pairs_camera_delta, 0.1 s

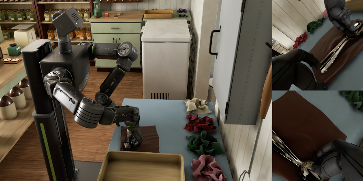R -26 280 1373, -48 76 44, 87 45 18, 3, tips 12 33 103, 19 49 105, 4 48 104, -9 36 47, -19 35 43. L -75 195 1500, 13 88 45, -98 6 17, 37, tips 12 -14 104, 20 -64 106, 5 -64 105, -8 -34 56, -18 -33 50. Base. Camera 1675, -3 -88 -47

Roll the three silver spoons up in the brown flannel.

R: position x=+7 y=+3 z=+2 rotation rx=-0.1 ry=-0.9 rz=-1.5 grip=-3 thumb thumb_x=+2 thumb_y=+16 thumb_z=-6 index index_x=-1 index_y=-10 index_z=-4 middle middle_x=+0 middle_y=-8 middle_z=-4 ring ring_x=+0 ring_y=+0 ring_z=+1 little little_x=+0 little_y=+0 little_z=+1 | L: position x=+0 y=+0 z=+0 grip=+1 thumb thumb_x=+0 thumb_y=+0 thumb_z=+0 index index_x=+0 index_y=+1 index_z=+0 middle middle_x=+0 middle_y=-1 middle_z=+0 ring ring_x=+0 ring_y=+0 ring_z=+0 little little_x=+0 little_y=+0 little_z=+0 | base forward=+0 left=+0 turn_left=+0.0
